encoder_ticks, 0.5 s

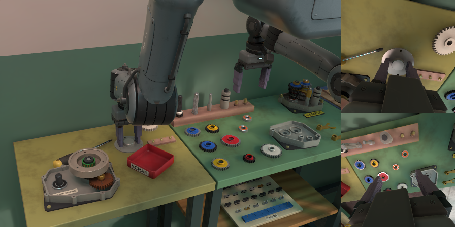R joints 0 -2 -1 101 -9 -101 10, 428 -221 156, 0 0 -100, 0 -100 0, 94. L joints 9 4 -10 69 -20 -76 28, 455 193 17, 0 0 -100, 0 -100 0, 47. Torso joints 646. Base. Camera -480 511 682, 78 -38 -50, -41 -91 5
2043,2029,2042,3195,1941,904,2159,94,2146,2089,1940,2832,1821,1184,2371,47,646,0,0,2048

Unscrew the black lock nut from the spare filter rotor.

2043,2028,2042,3195,1941,904,2159,94,2136,2084,1953,2869,1808,1154,2368,32,646,0,0,2048
